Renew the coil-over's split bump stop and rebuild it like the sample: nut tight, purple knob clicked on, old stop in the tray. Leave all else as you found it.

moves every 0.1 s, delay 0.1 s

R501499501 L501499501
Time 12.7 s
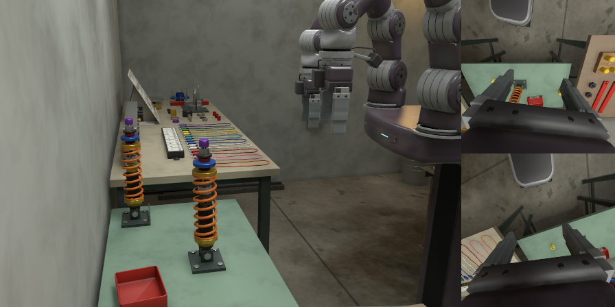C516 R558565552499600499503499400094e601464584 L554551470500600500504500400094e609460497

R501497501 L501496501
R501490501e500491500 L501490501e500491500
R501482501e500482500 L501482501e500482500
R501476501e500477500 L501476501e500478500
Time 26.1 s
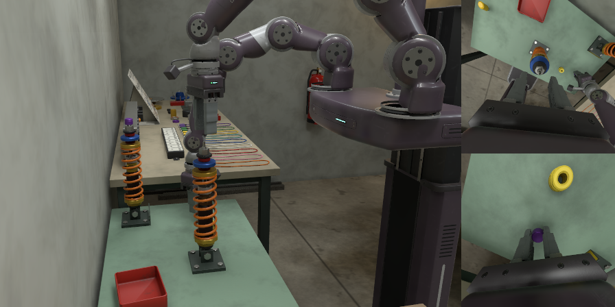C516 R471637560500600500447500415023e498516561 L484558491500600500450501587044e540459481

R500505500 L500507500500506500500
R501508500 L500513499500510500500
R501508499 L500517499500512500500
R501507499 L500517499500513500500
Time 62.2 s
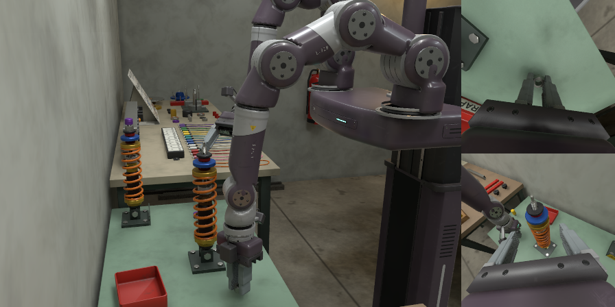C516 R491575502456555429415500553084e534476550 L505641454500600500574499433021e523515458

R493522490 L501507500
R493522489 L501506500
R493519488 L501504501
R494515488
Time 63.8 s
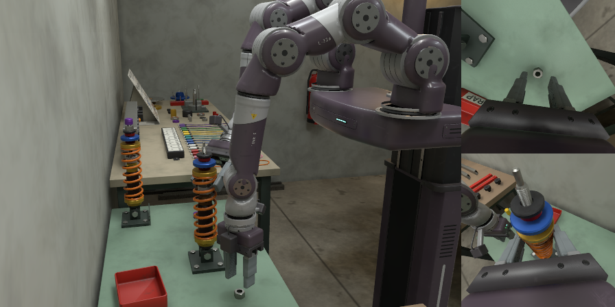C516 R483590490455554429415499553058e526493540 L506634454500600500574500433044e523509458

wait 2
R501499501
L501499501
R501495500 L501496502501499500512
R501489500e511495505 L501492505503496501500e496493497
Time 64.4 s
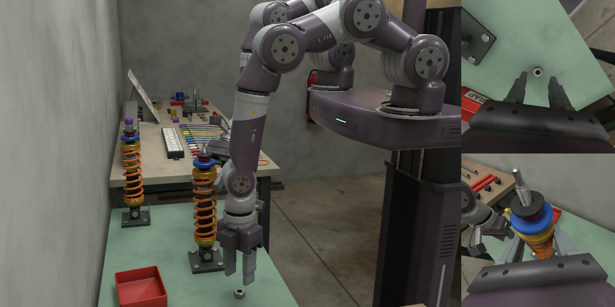C516 R483590490455554429415499553058e526493540 L505633454501600500574499433044e524508458

R500480500e515488508 L500487507506491501500
R501472501 L500482510508487501500
R501466501 L498478513510485501500
R501465500 L499478514511485501500
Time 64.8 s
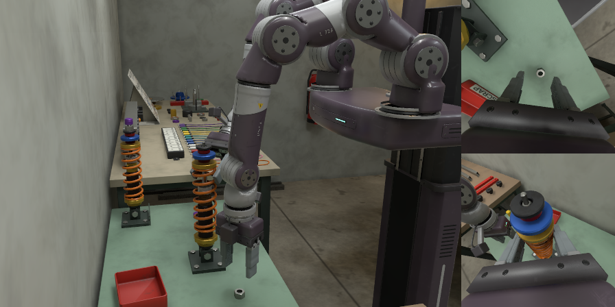C516 R483583491456555429415499553058e531487542 L505628457499600507581505442056e525503457

R500463500 L498477514511485501500
R500461500 L498477513511485501500
R499456499 L498477513511484501500
R500452499 L498477513511484501500
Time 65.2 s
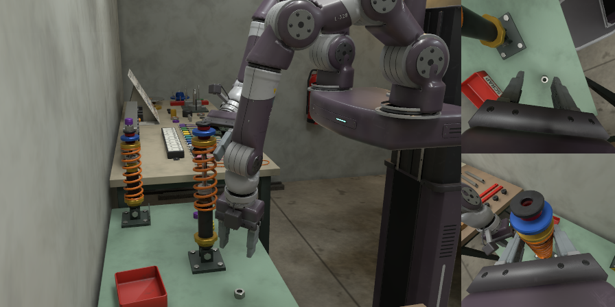C516 R484569491456555429415500553058e537475545 L504619462495597522592513463056e530496456

R500449500 L498477513511485501500
R500448500 L498477513511485501500
R499448499 L498477512510485500500
R499447499 L498477512510485500500
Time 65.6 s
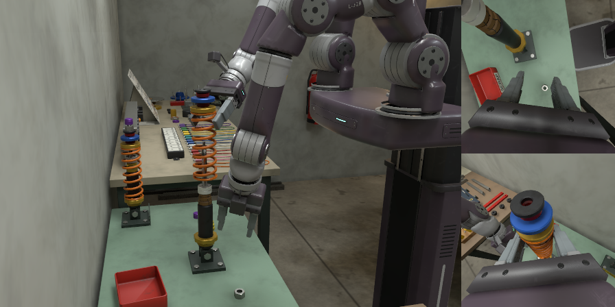C516 R484549491456555430415500553058e546461549 L503609468486593535598519488056e536490455

R498451502499501501500 L498478512511485501500
R496457507499502501500 L497477512511485501500
R490468514498504501500 L497478512511485501500
R484481523499507501500 L496480511511485501500
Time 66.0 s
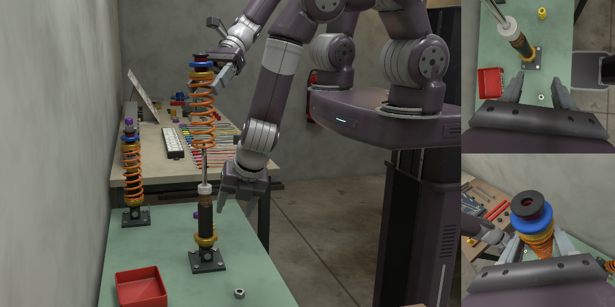C516 R483529492455555430416500554058e554450554 L501599473477587544597519514056e540485455

R480491530499510500500 L496481511510485501500
R478495534499511500500 L495483510510485501500
R479497536500511501500 L495484510511485501500
R481497538500511501500 L495485509511485501500
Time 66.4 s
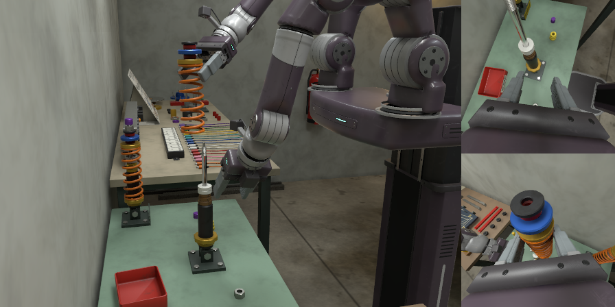C516 R475525504447555436423501564058e555448557 L499592477465579550591516538056e545481456

R483497538500510501500 L495487508510485501500
R485497536500510501500 L494489508510485501500
R487497530500509501500 L493491507511485501500
R491497521499506500500 L493492507510485501500
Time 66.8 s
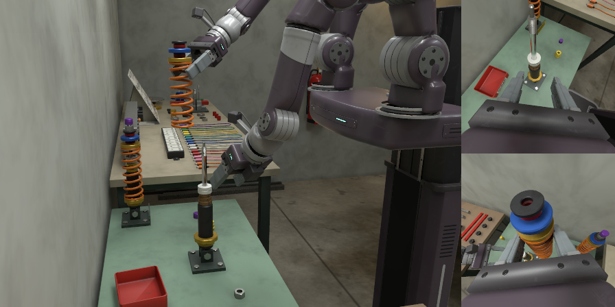C516 R467525520437555445434500575058e555448559 L496586481452571552579509560056e548480457

R496498511499503500500 L493494506509486502500
L493495505507489502500
R501497501 L495497504505494501500
L497498503
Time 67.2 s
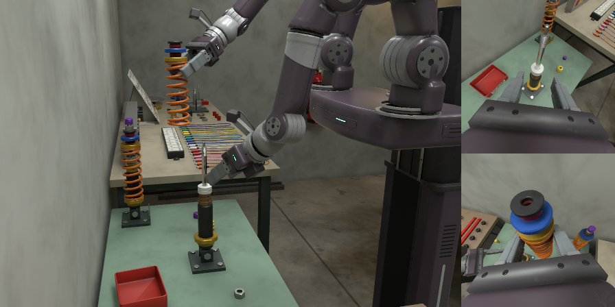C516 R464525526434555448438500579058e554448560 L492584483441563550565502576056e549481460

L499499502
hold
hold
hold
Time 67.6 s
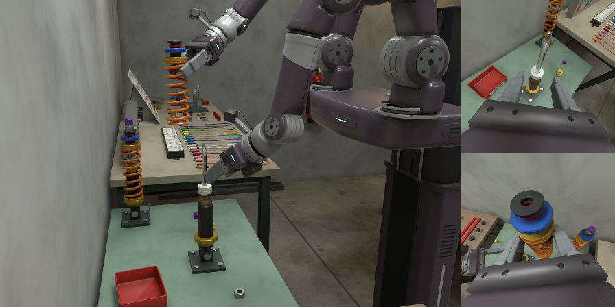C516 R464525526434555448438500579058e554448560 L491584484440562550564500577056e549482460

hold
L502499500500499500500
R502497500
L502499500500500500500
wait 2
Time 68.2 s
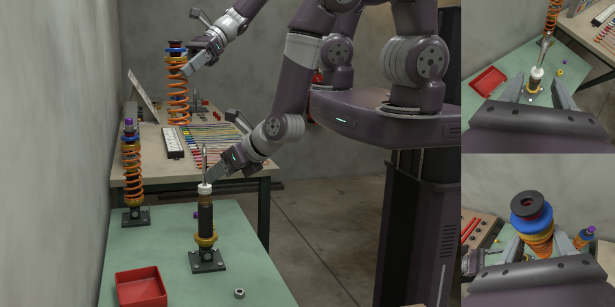C516 R464525526434555448438500579058e554448560 L491583484439562550564500577056e549482460

L498502501
L495506504
L492510507
L489513510
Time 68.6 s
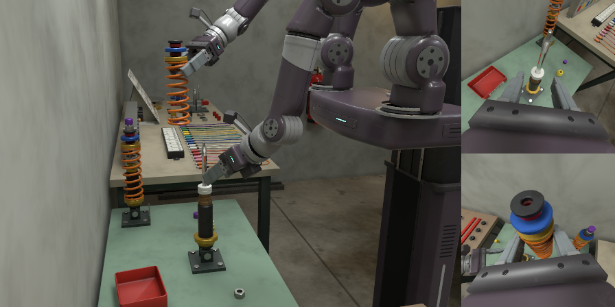C516 R464525525434555448438500579058e554448560 L490585485439562550564500577056e548483461

L488513510
L489511510
L491509508
L493507507
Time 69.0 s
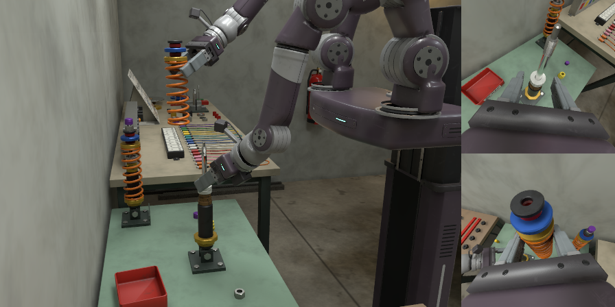C516 R464525526434555448438500579058e554448560 L485591489440562550564500577056e543489463

L496505504
L498502502
L500500501
hold
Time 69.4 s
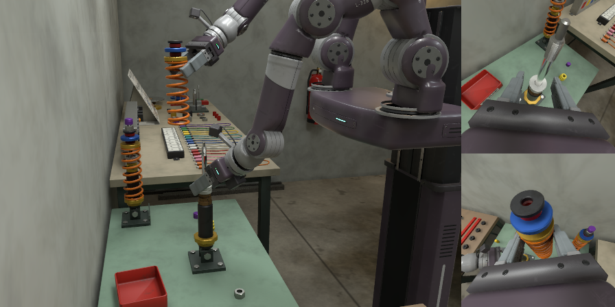C516 R464525526434555448438500579058e554448560 L482594491440562550564500577056e542492465

L501499500
L501499500500500500460
L501499500500500500460
L501499500500500500460
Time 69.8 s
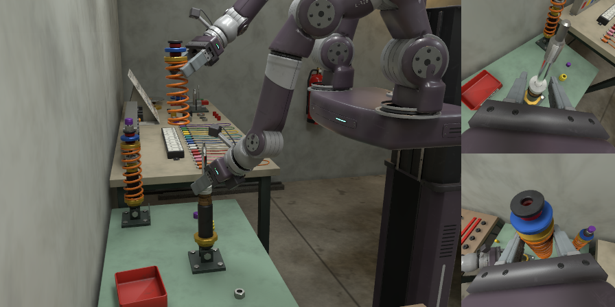C516 R464525526434555448438500579058e554448560 L482594492440562550564500577033e541492465

L501499500500500500490
L502499500500500500490
L502499500500500500490
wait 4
L501490500
L501480500
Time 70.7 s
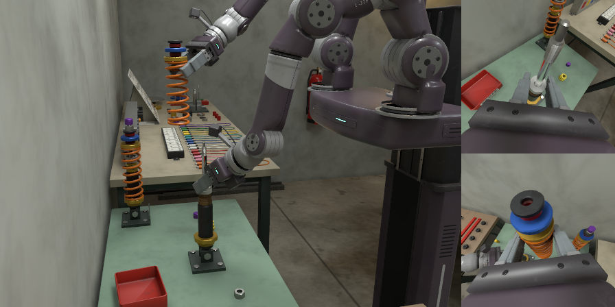C516 R464525526434555448438500579058e554448560 L482593492440562550564500577032e542492465

L502469500
L502460500
L501456500
L501456500
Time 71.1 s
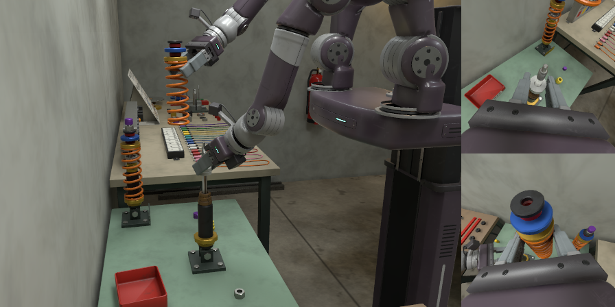C516 R464525526434555448438500579058e554448560 L482579492440562550563500577032e546482466

L501456500
L501456500
L501460498
L502466493
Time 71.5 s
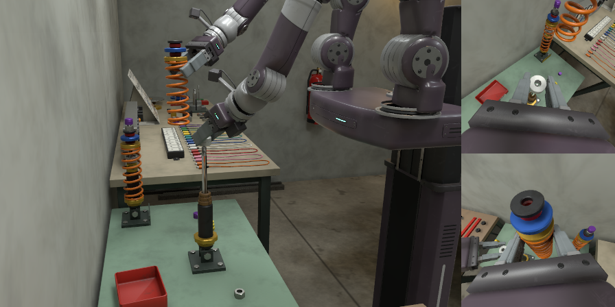C516 R464525525434555448438500579058e554448560 L482561491439562550563500577032e554467466

L502475484500500500500
L501486477500499500500
R501497500500501501500 L500497471500498500500
L501506468500498500500
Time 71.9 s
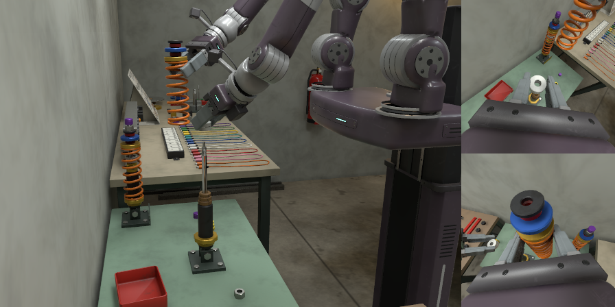C516 R464525526434555448438500579058e554448560 L482552484439562549563500578032e559460464

L502514469500497500500
L502520472
R502498500 L501527477499497501500
L501533481499497501500
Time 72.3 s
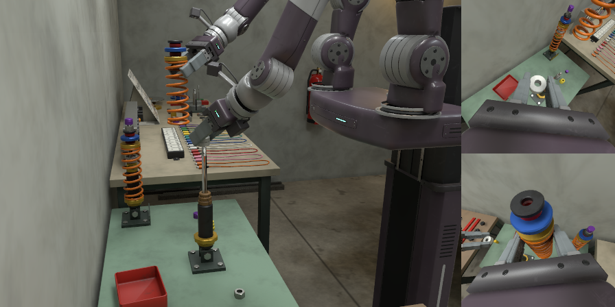C516 R464525526434555449439500579058e554448560 L482559471438562548560500580032e555464457

L501540486500497500500
L501546489500497500500
L501549491499496500500
L501550492499496500500
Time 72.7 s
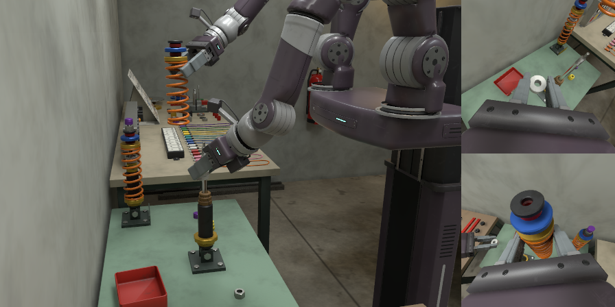C516 R464525525434555449439500579058e554448560 L482578465436562545557500582032e548477451

L501551492
L501551491500497501500
L501551491499496500500
L501551492499496500500
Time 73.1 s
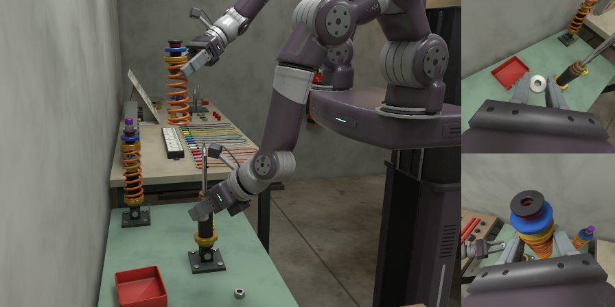C516 R464525525434555449439500579058e554448560 L482600462434562543554500584032e542496447

L501551492499497500500
L501551492500497500500
L502550492499497500500
L502548492
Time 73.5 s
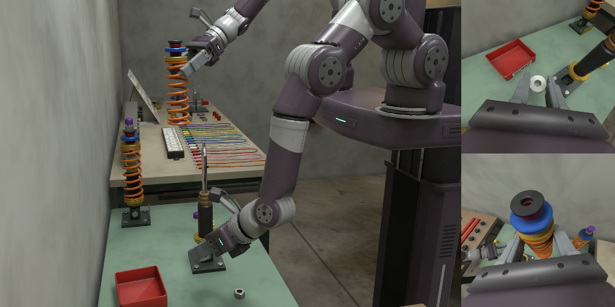C516 R464525525434555449439500579058e555448560 L482623458433562540551499586032e539517444

L501541494
L501532496500499500500
L501521498
L501513499
